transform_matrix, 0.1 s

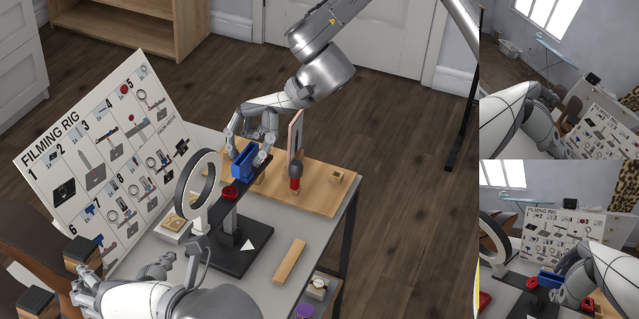R 595 -83 193, 9 50 -86, 99 -15 1, 32, tips 15 26 134, 26 74 135, 7 75 136, -11 43 71. L 617 348 330, 45 -78 -43, -83 -54 12, 104, tips 9 10 133, 25 -112 135, 6 -113 135, -11 -113 131. Base. Camera 249 893 1072, 26 -71 -65, -94 -34 0
right matrix: 0.124 0.988 0.090 0.595 0.852 -0.153 0.501 -0.083 0.509 0.014 -0.861 0.193; gripper: 0.032; thumb: 0.015 0.026 0.134; index: 0.026 0.074 0.135; middle: 0.007 0.075 0.136; ring: -0.011 0.043 0.071
left matrix: 0.330 -0.831 0.448 0.617 -0.300 -0.543 -0.784 0.348 0.895 0.124 -0.429 0.330; gripper: 0.104; thumb: 0.009 0.010 0.133; index: 0.025 -0.112 0.135; middle: 0.006 -0.113 0.135; ring: -0.011 -0.113 0.131
base: 0.000 0.000 0.000

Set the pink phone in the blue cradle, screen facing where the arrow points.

right matrix: 0.124 0.988 0.090 0.595 0.852 -0.153 0.501 -0.087 0.509 0.014 -0.861 0.201; middle: 0.007 0.074 0.136
left matrix: 0.329 -0.832 0.447 0.618 -0.301 -0.541 -0.785 0.348 0.895 0.123 -0.429 0.330
